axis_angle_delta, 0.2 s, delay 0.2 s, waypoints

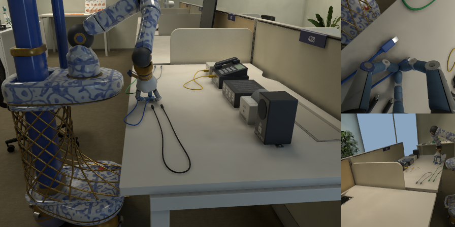R 352 -110 759, 12 52 -84, 93 24 28, 7, tips 0 -8 132, 11 7 130, -11 7 131. Base. Camera 330 -1369 1195, 8 92 -37, 100 -9 0

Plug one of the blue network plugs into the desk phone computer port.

position: 0.5 0.3 2.9; rotation: -0.51 0.31 0.81 0.5; gripper: 0.0; thumb: 0.0 0.5 -0.2; index: -0.4 -0.2 -0.2; middle: 0.5 -0.3 -0.2
base: 0.0 0.0 0.0
